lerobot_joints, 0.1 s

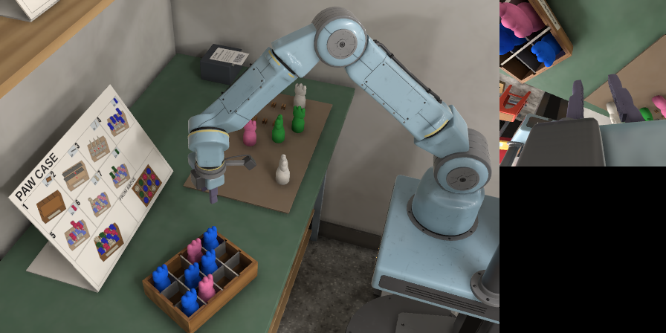R joints -7 43 21 94 -36 55 -28, 580 188 939, 1 -2 -100, 77 -64 2, 35. Torso joints 542. Base. Camera 202 998 1866, 24 -69 -68, -94 -34 1
{"j1.pos": -6.7, "j2.pos": 42.9, "j3.pos": 20.9, "j4.pos": 93.8, "j5.pos": -35.6, "j6.pos": 55.0, "j7.pos": -27.9, "grip.pos": 48, "t1.pos": 541.6, "forward.pos": 0.0, "left.pos": 0.0, "turn_left.pos": 0.0}

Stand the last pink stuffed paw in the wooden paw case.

{"j1.pos": -2.0, "j2.pos": 41.5, "j3.pos": 19.3, "j4.pos": 96.3, "j5.pos": -33.5, "j6.pos": 53.0, "j7.pos": -26.7, "grip.pos": 48, "t1.pos": 541.6, "forward.pos": 0.0, "left.pos": 0.2, "turn_left.pos": 0.0}
